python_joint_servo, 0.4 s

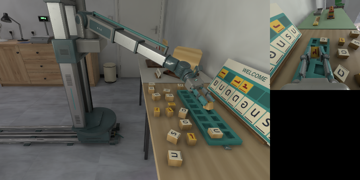R joints 38 73 170 177 100 35 96, 715 -684 100, 25 -91 -33, -97 -23 -8, 25. Torso joints 695. Base. Camera 372 -1203 421, 3 89 -46, 100 -3 1
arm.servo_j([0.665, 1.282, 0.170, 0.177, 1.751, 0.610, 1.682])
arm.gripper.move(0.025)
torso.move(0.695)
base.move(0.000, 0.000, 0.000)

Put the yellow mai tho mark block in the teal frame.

arm.servo_j([0.551, 1.344, 0.186, 0.193, 2.132, 0.966, 1.458])
arm.gripper.move(0.001)
